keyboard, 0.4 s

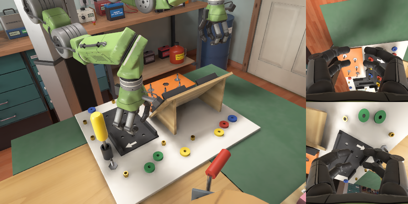R -90 433 485, -8 100 5, -46 1 -89, 26, tips 18 -21 131, 18 21 131, -18 21 131, -18 -21 130. L 218 325 834, 1 100 0, 38 0 -92, 30, tips 18 23 131, 18 -23 131, -18 -23 131, -18 23 131. Base. Camera 529, -4 59 81, 100 7 0

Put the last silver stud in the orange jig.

R> a41 f22 s72 e9 x1 L> x1
